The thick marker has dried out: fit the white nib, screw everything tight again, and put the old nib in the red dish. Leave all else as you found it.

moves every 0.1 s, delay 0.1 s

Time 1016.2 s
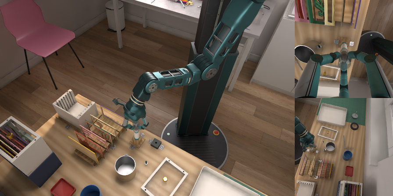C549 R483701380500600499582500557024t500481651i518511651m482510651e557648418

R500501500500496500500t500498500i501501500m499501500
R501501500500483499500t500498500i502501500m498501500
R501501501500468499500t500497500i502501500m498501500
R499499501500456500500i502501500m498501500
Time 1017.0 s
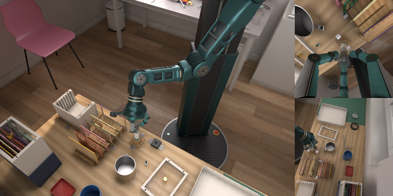C549 R484701380500600501511499599033t500475651i522513652m478513652e548644419

R499499500500445500500t500498501m499501501
R500499500500446499500
R500499499500448499500
R500499499500466499500
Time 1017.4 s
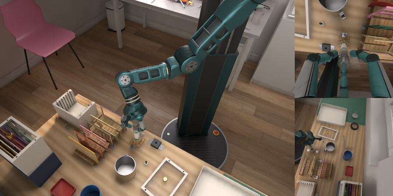C549 R484701380499600500435500576037t500473652i523513653m477514652e534634414

R500499499500487500500
hold
R501499500500500500500
Rt500502500i498499500m502499500
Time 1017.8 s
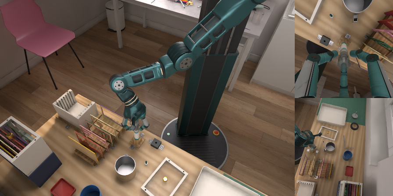C549 R483701380500600500415500553037t500473652i523513653m477514653e529629411

R500500500500501500500t500505500i495497500m505497500
hold
R500500500500501500500t500505500i496498500m504497500
R500500501500502500500t500506498i491495496m509495496
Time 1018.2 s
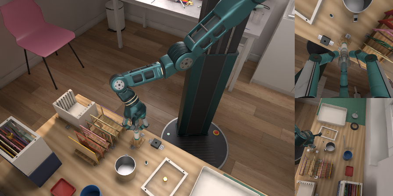C549 R484701380500600500415500553030t500477652i520512653m480512653e529629411

Rt500512494i483490491m517490491
R500500500500503500500
R500500500500516500500t500510495i486492492m514492492
R500500500500530500500t500511495i484491491m517490491
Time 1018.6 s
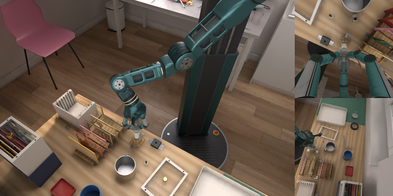C549 R484701380500600500417500556024t500480651i518510652m482510652e530629412

R501500500500541500500t500513494i481489489m519489489
R500500501500548500500t500514493i480488488m520488488
R501500501500551500500
R501500500500551500500
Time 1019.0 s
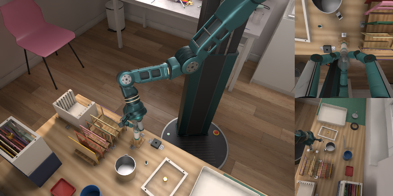C549 R483701380500600500461500592024t500480651i518510652m482510652e539638417

R501500500500551501500t500515493i479488487m521488487
R501500500500551501500i478488487m522487487
R501500500500552500500
R501500500500549500500
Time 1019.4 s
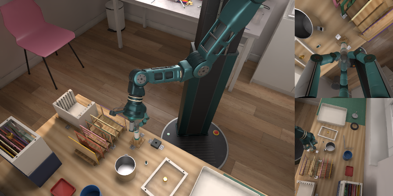C549 R484701380500600500535500594023t500481651i518510652m482510652e551646419

R500500499500532501500
hold
hold
hold
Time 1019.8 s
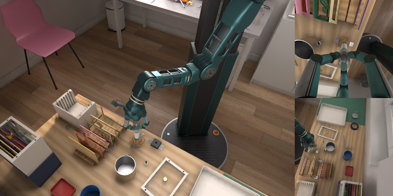C549 R484701380500600499575500566023t500481651i518510652m482510652e557648419

Rt500508497i487493494m513493494
Rt500501500i499499500m501499500
R501500501500499500500t500499500i501500500m499500500
R501500501500496500500t500499500i501501500m499501500
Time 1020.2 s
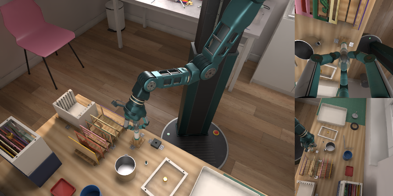C549 R484701380500600500574500567025t500480651i518510652m482511652e557648419

R500500500500483500500t500498499i501501499m499501499
R500499500501468500500t500498499i502501499m498501499
R500499500500457500500t500497499
R499500500500451499500t500498500
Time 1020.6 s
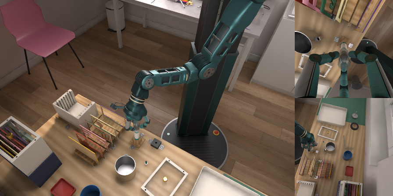C549 R484701380500600501555500583029t500477651i520512652m480512652e555647419

R499500500500449500500i501501500m498501500
R499500500500449500500i501501501
R500500500500448500500t500499501i502501501m498501501
R499499500500448499500t500498501
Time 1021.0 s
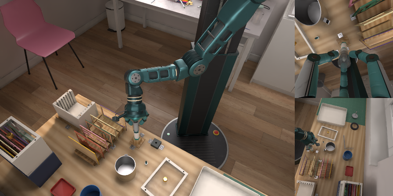C549 R484701380499600501484499599033t500475651i522513651m478513652e544642418

R500499500500449499500t500498501
R500499500500453499500
R500499499500470499500
R500499499500489500500
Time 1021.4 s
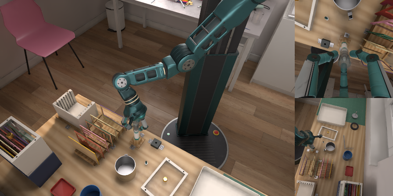C549 R484701380500600500421500561037t500474652i523513652m477514652e531631412

hold
R501499500500500500500
R500499500
Rt500502500i498499500m502499500
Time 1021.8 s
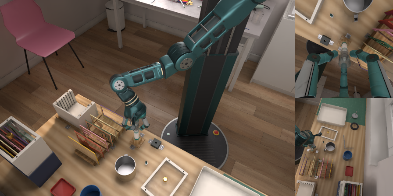C549 R484701380500600500415500553037t500473652i523513652m477514652e529629411

R499501500500501500500t500504500i496498500m504498500
hold
R500500500500502500500t500504500i496498500m504498500
Rt500502499i496498498m504498498
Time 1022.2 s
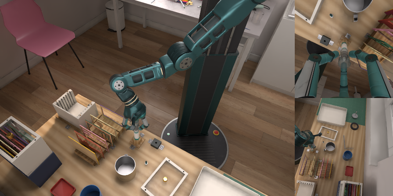C549 R484701380500600500415500553031t500477652i520512652m479512652e529628411

R501500500500501500500t500512495i485491492m516491492
R500500500500504500500t500521489i474485483m527485483
R500500500500517500500t500524487i471483480m529483480
R500500501500532500500i472484481m529483480
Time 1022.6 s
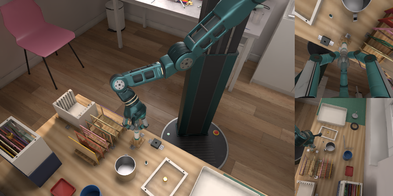C549 R484701380500600500417500556024t500479651i517510651m482510651e530629412

R501500501500542500500t500522488i473484482
R500500501500548501500i474485482m528484481
R501500500500551501500
R501500500500552500500
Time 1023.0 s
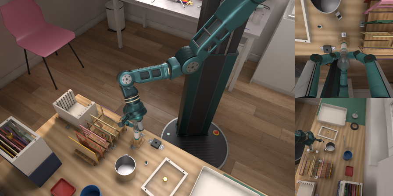C549 R483701380500600501462500593023t500480651i517510651m482510651e539638417

R501500500500551500500
R501501500500551501500
R501501500500551501500
R501500500500548501500
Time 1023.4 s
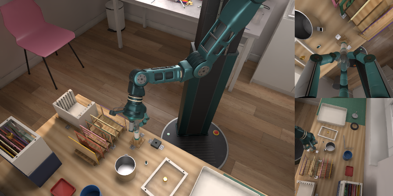C549 R484701380501600500538500593023t500480651i517510651m482510651e552646419

R500500499500530501500
R500500499500511501500
hold
hold
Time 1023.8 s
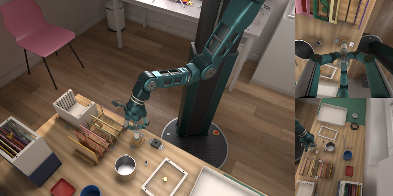C549 R484701380500600499575501566023t500480651i517510651m482510651e557648419

R500500501501499500500t500517492i480488488m522487487
Rt500506498i493496497m508495497
R500500500500498499500t500499500i501500500m499500500
R500500500500496499500t500499500
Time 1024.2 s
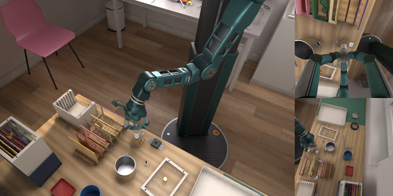C549 R484701380500600500575500567024t500480651i517510651m482510651e557648419

R500500500500483500500t500498499i501501499m499501499
R500500500500468500500t500498499i501501499m499501499
R500500501500457500500
R500499501500451500500t500499500
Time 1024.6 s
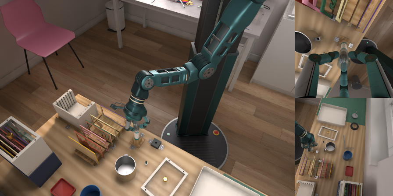C549 R484701380500600500555500583029t500477651i519511651m480511651e554647419

R499499500500449500500i501501500m499501500
R499500499500449500500i502501501
R499500500500449500500t500500501m498501501
R500499500500448500500t500499501i502501501
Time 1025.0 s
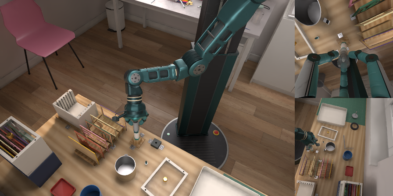C549 R484701380500600501484499599031t500476651i520512651m479512651e544641418

R500499500500448499500m498501501
R500499499500452499500t500498501i502501501
R500499499500470499500
hold
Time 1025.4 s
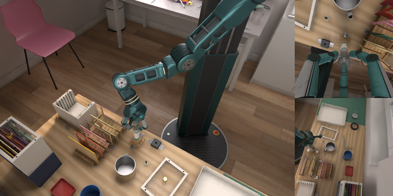C549 R484701380500600500421500561034t500475652i522513652m477513652e531630412

Rt500499500
hold
Rt500503500i498499500m502499500
Rt500505500i496498500m503498500
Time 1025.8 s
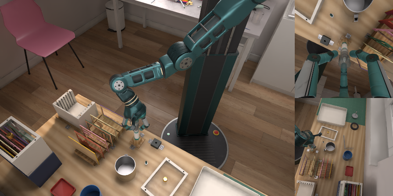C549 R484701380500600500415500553036t500473652i523513652m477513652e529628411

R499500500500501500500
Rt500504500i496498500m504498500
R500500500500502500500t500503499i496498499m504498499
Rt500512494i485491492m515491492
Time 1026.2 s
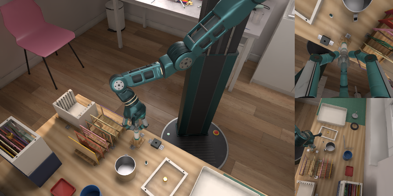C549 R483701380500600500416500554028t500478652i520511652m480512652e529628411

R501500500500504501500t500520490i475486484m525486485
R500500500500517501500i475486484m524486485
R500500501500532500500i476486485
R500500501500542500500
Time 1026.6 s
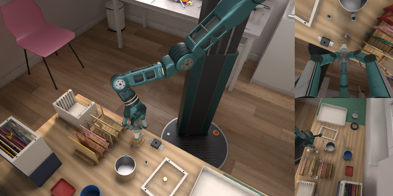C549 R483701380500600500423499564023t500481651i518510651m482510651e531631413

R501500501500548500500t500517492i477487486m523487486
R501500500500551500500
R501500500500551501500
R501501500500551501500t500516492i478487487m522487487
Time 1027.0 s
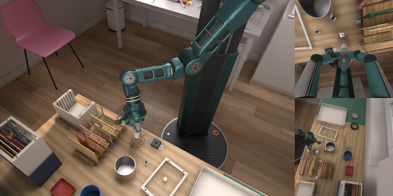C549 R483701380501600501481499598023t500481651i518510651m482510651e542641418

R501501500500552501500
R501501500500551500500
R501500500500548500500
R500500500500530501500
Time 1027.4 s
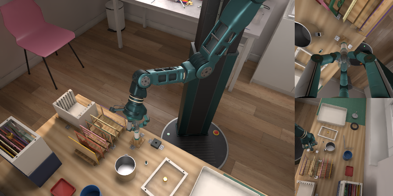C549 R484701380501600500554500584023t500481651i518510651m482510651e554647419

R500500500500511501500
hold
R500500500t500515492i479488487m521488487
Rt500512494i483491491m517491491
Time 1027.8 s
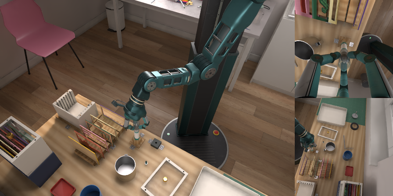C549 R483701380500600499575500566023t500481651i518510651m482510651e557648419

R500500500501499500500t500504499i494497498m506497498
Rt500499500i501500500m499500500
R501500500500499500500t500499500
R501500500500496500500t500498500i501501500m499501500
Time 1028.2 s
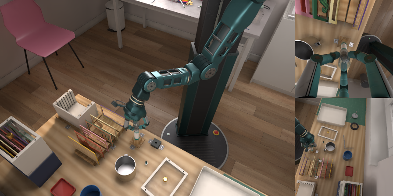C549 R483701380500600500574500567027t500479652i519511652m481511652e557648419

R500500501500483500500t500498500i501501500m498501500
R500500501500468500500t500497500i502501500m498501500
R500500500500457500500
R499500500500451500500t500498500i502501500
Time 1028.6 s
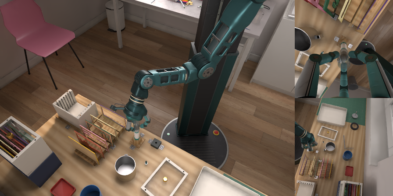C549 R484701380500600500548500588031t500477652i521512652m479512652e555647419

R499499500500449500500t500498500i502501500m499501500
R499499500500448499500
R499500500500448499500t500498500m499501500
R499499500500449500500t500498501
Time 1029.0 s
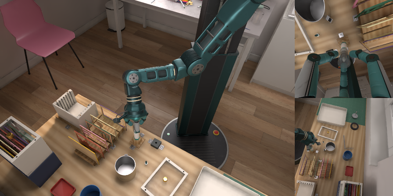C549 R484701380500600501474499597035t500474652i523513652m478513652e544641418

R500499499500449500500i501501501m499501501
R500499499500452499500
R500499500500470499500
R500499500500489500500
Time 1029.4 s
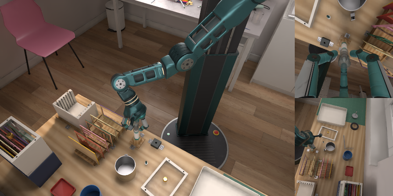C549 R483701380500600500417500556038t500473653i524514653m476514653e531630412

R501500500
hold
Rt500503500i497498500m503498500
R500500500500501500500t500506500i495497500m505497500
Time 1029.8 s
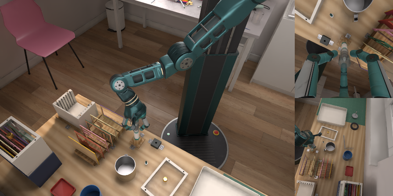C549 R484701380500600500415500553038t500473653i524514653m476514653e529629411

Ri495497500
R499500500500501500500t500502499i498499499m502499499
R500500500500502500500t500508497i490494495m510494495
R500500500500502500500t500512495i484491492m516491492
